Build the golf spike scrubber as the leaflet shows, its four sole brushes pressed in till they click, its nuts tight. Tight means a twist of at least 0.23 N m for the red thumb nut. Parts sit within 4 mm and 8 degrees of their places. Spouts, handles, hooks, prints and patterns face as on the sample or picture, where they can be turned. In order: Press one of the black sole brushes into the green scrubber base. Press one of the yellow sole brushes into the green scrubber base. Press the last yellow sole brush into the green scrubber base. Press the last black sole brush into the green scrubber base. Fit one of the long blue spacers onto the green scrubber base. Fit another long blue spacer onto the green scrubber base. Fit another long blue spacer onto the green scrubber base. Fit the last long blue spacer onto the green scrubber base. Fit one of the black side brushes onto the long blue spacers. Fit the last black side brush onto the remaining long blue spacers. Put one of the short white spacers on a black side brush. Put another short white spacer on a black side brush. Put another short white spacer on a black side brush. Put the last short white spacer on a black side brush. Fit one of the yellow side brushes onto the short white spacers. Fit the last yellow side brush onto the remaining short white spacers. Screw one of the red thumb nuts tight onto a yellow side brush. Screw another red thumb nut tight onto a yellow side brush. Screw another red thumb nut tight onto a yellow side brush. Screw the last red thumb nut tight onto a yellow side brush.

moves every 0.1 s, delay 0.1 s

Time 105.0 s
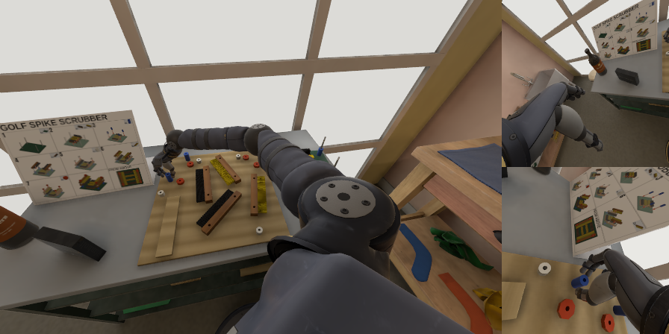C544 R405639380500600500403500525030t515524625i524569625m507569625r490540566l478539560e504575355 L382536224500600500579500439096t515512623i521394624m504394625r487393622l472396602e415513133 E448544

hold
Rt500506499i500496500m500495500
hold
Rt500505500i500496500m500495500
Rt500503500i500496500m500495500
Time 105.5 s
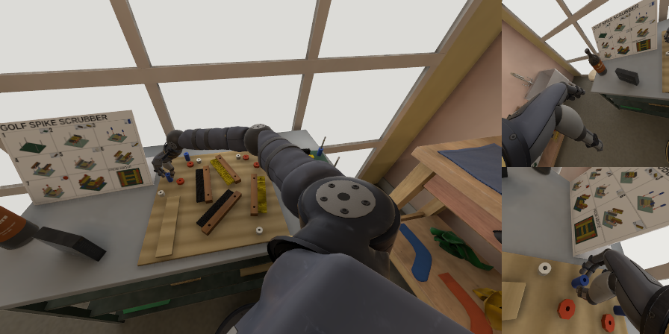C544 R405639380500600500403500525021t515529624i524566625m507565625r490540566l478539560e504575355 L382536224500600500579500439096t515512623i521394624m504394625r487393622l472396602e415513133 E448544

Rt500503500i500496500m500495500
Rt500499500i500496500m499500500
Ri500496500m500501500
Rt500504499i499500500m500497499
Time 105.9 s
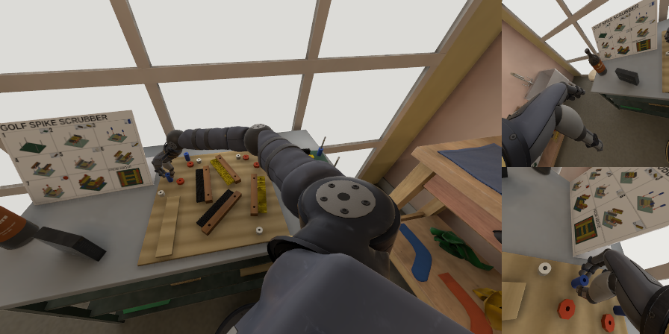C544 R405639380500600500403500525019t515528624i524562625m506563626r490540566l478539560e504575355 L382536224500600500579500439096t515512623i521394624m504394625r487393622l472396602e415513133 E448544

Rt501510498i499499499m500494498r500501498l501500498
Rt501509498m500495499r500500497
R500493500t501509498i499497499r500500497l501500497
R500481500i499496499m500495498r500500497
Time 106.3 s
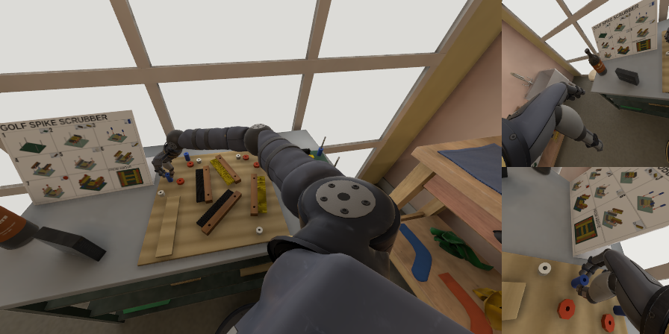C544 R405639380500600500403500525017t515530624i524562625m506561626r490540564l479539558e504575355 L382536224500600500579500439096t515512623i521394624m504394625r487393622l472396602e415513133 E448544

R501466500r500500497l501500497
R504454501t500509498r500500497e509478507
R516456504r500500497l500500498e519477509
R534468510i500496499r500501497l500500498
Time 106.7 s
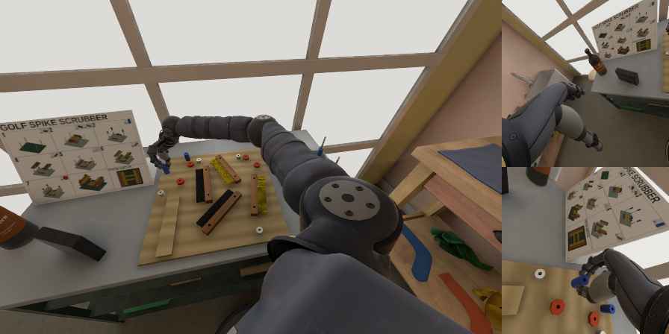C544 R406623381499600500403499525016t516530624i523562625m507561625r490540560l479539555e507569357 L382536224500600500579500439096t515512623i521394624m504394625r487393622l472396602e415513133 E448544

R547481515t500510497i500495499l500500498
R552489517t500511497m499494498r500501498l500501498
R554493517t500512496i499494498
R553494516r499501499l500501499
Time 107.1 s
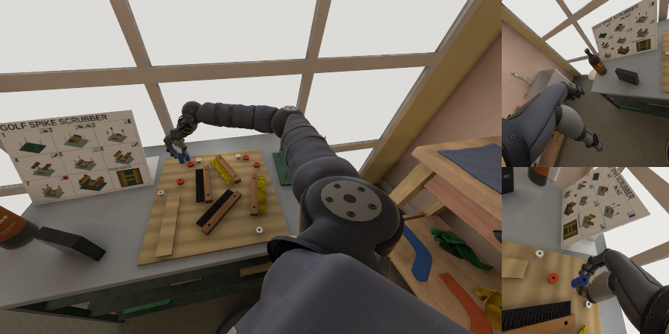C544 R426615387499600500403499525016t515531624i524562625m506561625r490541557l479540552e524564360 L382536224500600500579500439096t515512623i521394624m504394625r487393622l472396602e415513133 E448544

R552493515m500494497l500501499
R552492516r500501499
R553493517e541491492
R553493517e539491490
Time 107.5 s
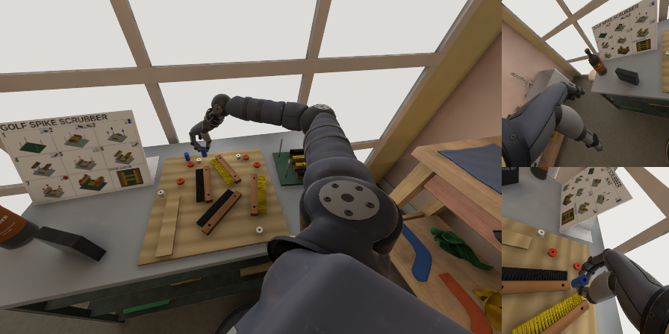C544 R449612394499600500403499525015t515531624i524562625m506561625r490542556l478541551e544562359 L382536224500600500579500439096t515512623i521394624m504394625r487393622l472396602e415513133 E448544

R553493517r499501499l500501500e536492489
R553493516
R552492516
R552493516
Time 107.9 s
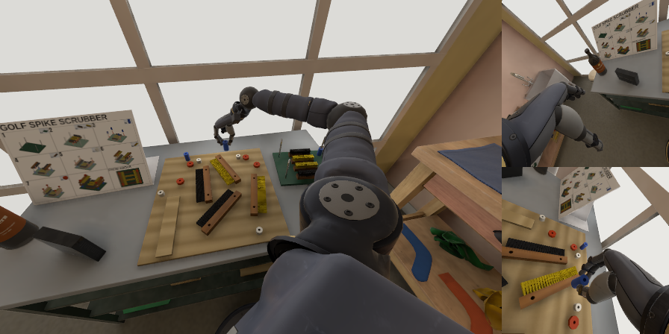C544 R473609402499600500403499525015t515531624i524562625m506561625r490543556l478542551e561558354 L382536224500600500579500439096t515512623i521394624m504394625r487393622l472396602e415513133 E448544

R553494516
R553493517
R552492517
R552493516
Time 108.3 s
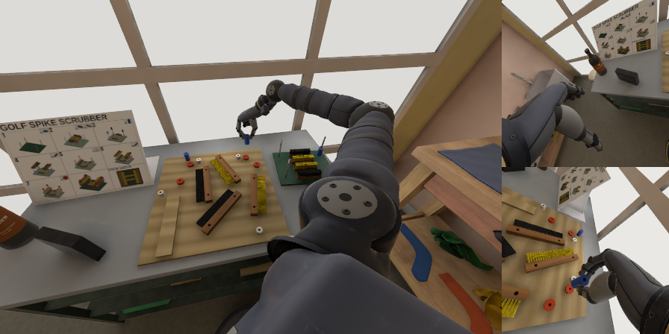C544 R496606409499600500403499525015t515531624i524562625m506561625r489543556l478542551e572555348 L382536224500600500579500439096t515512623i521394624m504394625r487393622l472396602e415513133 E448544

R553493516
R553493516
R553493516
R552494516
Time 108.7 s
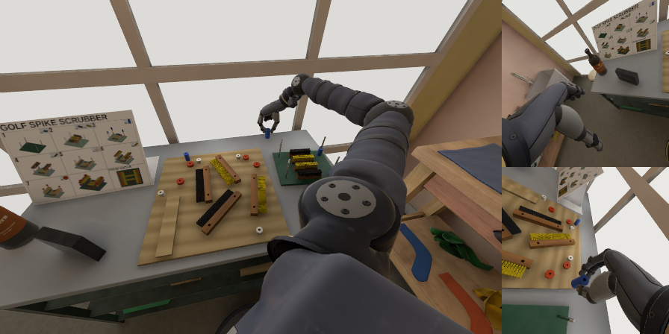C544 R519603416499600500403499525015t515531624i524562625m506561625r489543556l478542551e579553344 L382536224500600500579500439096t515512623i521394624m504394625r487393622l472396602e415513133 E448544

R542501514
R524512508
R509515503500501499500
R502509501
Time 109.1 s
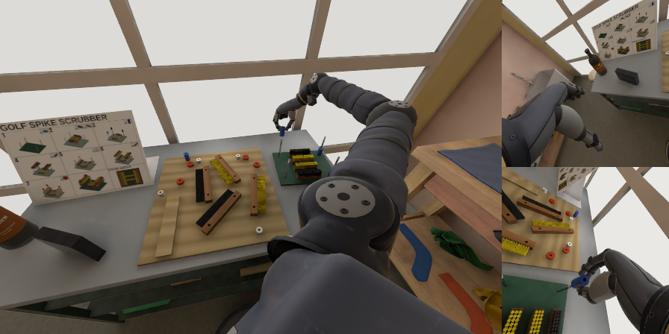C544 R534605421499600500403499525015t515531624i524562625m506561625r489543556l478542551e580552343 L382536224500600500579500439096t515512623i521394624m504394625r487393622l472396602e415513133 E448544

hold
hold
hold
R499503500
